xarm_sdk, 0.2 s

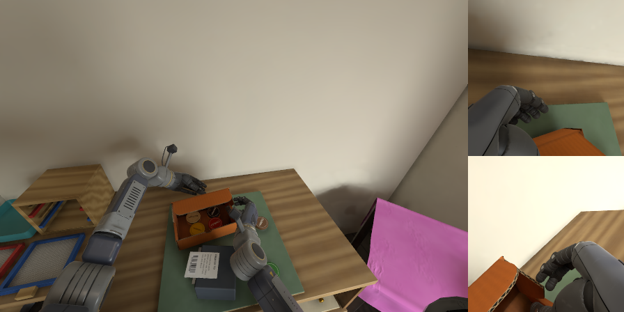R 560 -99 122, 80 43 -42, 50 -87 5, 23, tips 16 28 124, 25 68 126, 6 65 125, -10 42 58, -22 41 52. L 652 1 131, -30 -80 -52, -86 0 50, 84, tips 14 5 124, 21 -94 126, 4 -94 125, -12 -94 122, -27 -95 107. Base. Camera 122 -17 643, 81 -16 -56, -19 -98 0
right.set_servo_cartesian([560.2, -99.5, 122.0, 173.4, -65.2, 35.7])
right.set_gripper_position(208)
right.move_thumb(15.8, 27.7, 124.3)
right.move_index(24.9, 67.6, 126.0)
right.move_middle(6.4, 64.9, 125.0)
right.move_ring(-10.2, 41.7, 58.0)
right.move_little(-22.0, 40.8, 52.3)
left.set_servo_cartesian([652.1, 1.4, 131.3, 136.0, -43.5, -56.3])
left.set_gripper_position(747)
left.move_thumb(14.3, 5.4, 123.8)
left.move_index(21.2, -93.8, 125.5)
left.move_middle(4.0, -94.1, 125.3)
left.move_ring(-12.2, -94.4, 121.6)
left.move_little(-27.3, -94.7, 107.1)
base.move(0.0, 0.0, 0.0)

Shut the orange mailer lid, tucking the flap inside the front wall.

right.set_servo_cartesian([537.7, -110.0, 132.5, 173.3, -65.2, 35.8])
right.set_gripper_position(272)
right.move_thumb(15.0, 23.9, 124.7)
right.move_index(24.7, 70.6, 125.8)
right.move_middle(6.4, 69.0, 125.7)
right.move_ring(-10.2, 38.7, 62.0)
right.move_little(-21.0, 38.8, 58.3)
left.set_servo_cartesian([649.4, 2.3, 132.6, 135.9, -43.5, -55.8])
left.set_gripper_position(742)
left.move_thumb(13.9, 5.2, 123.0)
left.move_index(20.5, -94.3, 125.5)
left.move_middle(4.0, -94.3, 125.3)
left.move_ring(-12.2, -94.6, 121.6)
left.move_little(-27.6, -95.7, 106.7)
base.move(0.0, -0.1, 0.0)
